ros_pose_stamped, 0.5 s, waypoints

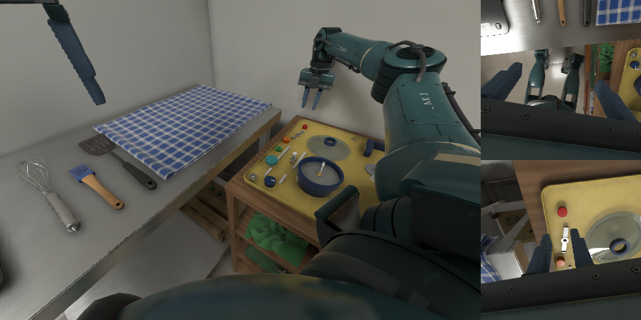R 471 -629 889, 0 2 -100, -91 -42 -1, 29. L 351 33 1108, 0 0 -100, 0 -100 0, 110. Base. Head -35 42. Camera 98 -48 1182, 61 -43 -67, -57 -82 0
right_pose: {position: {x: 0.4705, y: -0.6291, z: 0.8893}, orientation: {x: -0.842, y: 0.539, z: 0.005, w: 0.007}}
right_gripper: {position: 0.0288}
left_pose: {position: {x: 0.3512, y: 0.0332, z: 1.1080}, orientation: {x: 1.000, y: 0.001, z: 0.000, w: 0.000}}
left_gripper: {position: 0.1100}
base: {forward: 0.0000, left: 0.0000, turn_left: 0.000}
head: {pan: -0.609, tilt: 0.733}

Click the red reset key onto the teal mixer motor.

right_pose: {position: {x: 0.4720, y: -0.6408, z: 0.8321}, orientation: {x: -0.811, y: 0.585, z: 0.003, w: 0.008}}
left_pose: {position: {x: 0.3512, y: 0.0333, z: 1.1080}, orientation: {x: 1.000, y: 0.001, z: 0.000, w: 0.000}}
base: {forward: -0.0002, left: -0.0001, turn_left: 0.000}
